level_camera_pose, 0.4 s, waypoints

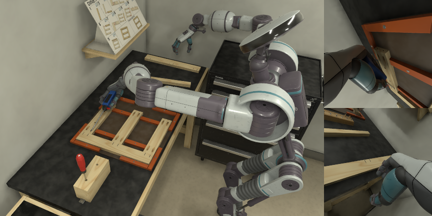R 185 1088 1861, 0 100 -1, -96 0 -28, 69, tips 21 13 153, 30 103 155, 5 103 155. L -283 1083 1242, -36 28 -89, 75 -47 -46, 34, tips 30 -31 153, 28 -88 155, 6 -83 153. Base. Camera 1154, 2 66 75, 100 -3 0
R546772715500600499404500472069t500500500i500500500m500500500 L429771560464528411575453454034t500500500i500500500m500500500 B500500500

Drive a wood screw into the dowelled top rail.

R546771715500600500404500472070 L427771556465528411575452455019t497465488i501525493m501512496 B500500499
